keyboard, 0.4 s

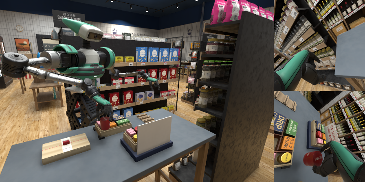R -181 364 734, 1 95 -31, 100 -2 -4, 31, tips 16 16 124, 15 79 125, 7 44 63, -10 42 56, -22 42 51. L 188 332 1308, 31 94 -16, -82 35 46, 27, tips 15 -18 125, 15 -76 126, 6 -43 74, -10 -40 66, -21 -39 59. Base. Camera 518, 0 26 97, 100 -1 0

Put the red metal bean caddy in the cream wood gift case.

R> a6 r5 w50 q26 x15
